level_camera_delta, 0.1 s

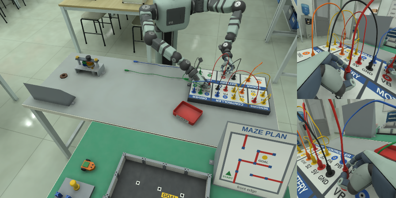R 336 863 909, 82 57 -3, -2 -2 -100, 2, tips 14 28 90, 15 48 91, 5 38 53, -8 36 47. L 441 850 1002, -60 53 -60, -69 5 73, 2, tips 14 -28 90, 15 -48 91, 5 -38 52, -8 -36 47. Base. Camera 925, -4 73 69, 100 5 0

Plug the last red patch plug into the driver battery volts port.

R498500507500500500498t500506497i501493496m500500500r500500500 L500500500500500500498t501493497i501506497m500500500r500500500 B500500500
